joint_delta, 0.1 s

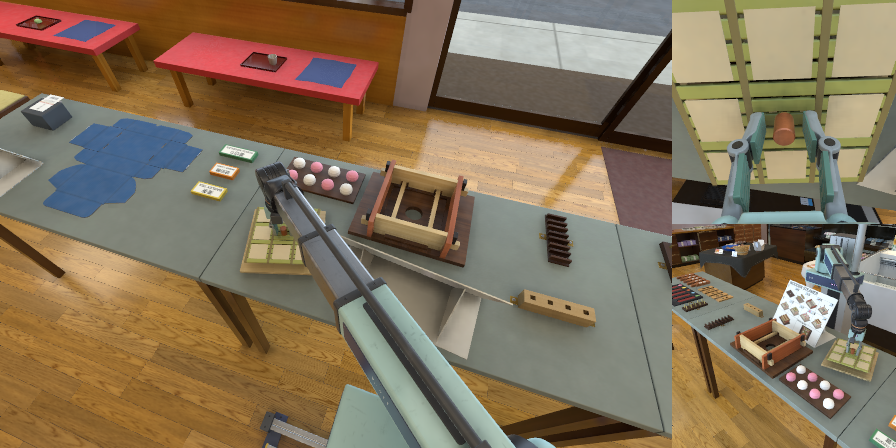R joints -48 82 143 142 0 -82 31, 541 550 65, 0 0 -100, 30 -95 0, 38. Torso joints 704. Base. Camera 25 195 886, 57 20 -79, 33 -94 0

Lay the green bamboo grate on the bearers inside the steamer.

R500500500500500500500462 B500500500
